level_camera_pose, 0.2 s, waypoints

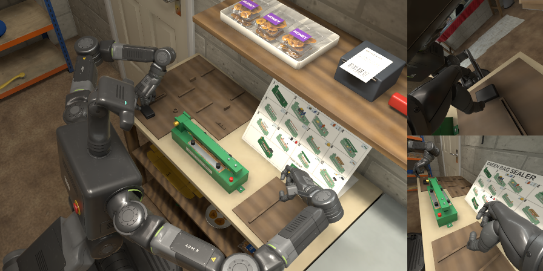R 241 1057 657, -47 85 24, 17 -18 97, 21, tips 16 22 106, 17 72 108, 6 43 74, -10 40 66, -22 39 59. L -241 1129 1103, 0 100 -1, 79 1 62, 54, tips 15 -13 124, 23 -82 126, 7 -81 125, -10 -40 66, -21 -39 60. Base. Camera 2000, 0 77 63, 100 0 0
R560764414453585524517482597021t500500500i500500500m500500500r500500500l500500500 L440782526500600499579501562054t500500500i500500500m500500500r500500500l500500500 B500500500

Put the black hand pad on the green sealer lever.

R560764414453585524517482597020i499500500m500501499 L439786527500600500583500556054l501500500
